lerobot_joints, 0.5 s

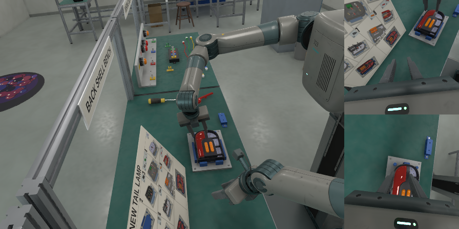R joints 83 11 -101 83 -90 98 162, 573 -71 932, -20 -32 -93, -98 1 21, 51. L joints 104 69 -130 122 -102 29 3, 549 289 973, 36 -47 -81, -79 -61 0, 40. Torso joints 795. Base. Camera 671 804 1705, 2 -80 -60, -99 5 -10
{"right_j1.pos": 83.2, "right_j2.pos": 11.4, "right_j3.pos": -101.0, "right_j4.pos": 83.1, "right_j5.pos": -89.9, "right_j6.pos": 98.3, "right_j7.pos": 161.6, "right_grip.pos": 40, "left_j1.pos": 104.3, "left_j2.pos": 69.2, "left_j3.pos": -130.0, "left_j4.pos": 122.1, "left_j5.pos": -102.3, "left_j6.pos": 28.7, "left_j7.pos": 2.6, "left_grip.pos": 31, "t1.pos": 795.1, "forward.pos": 0.0, "left.pos": 0.0, "turn_left.pos": 0.0}

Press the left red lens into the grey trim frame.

{"right_j1.pos": 85.2, "right_j2.pos": 11.0, "right_j3.pos": -103.3, "right_j4.pos": 93.4, "right_j5.pos": -99.9, "right_j6.pos": 94.4, "right_j7.pos": 162.3, "right_grip.pos": 0, "left_j1.pos": 104.3, "left_j2.pos": 69.3, "left_j3.pos": -130.0, "left_j4.pos": 122.1, "left_j5.pos": -102.4, "left_j6.pos": 28.7, "left_j7.pos": 2.6, "left_grip.pos": 31, "t1.pos": 795.1, "forward.pos": 0.1, "left.pos": 0.0, "turn_left.pos": 0.0}
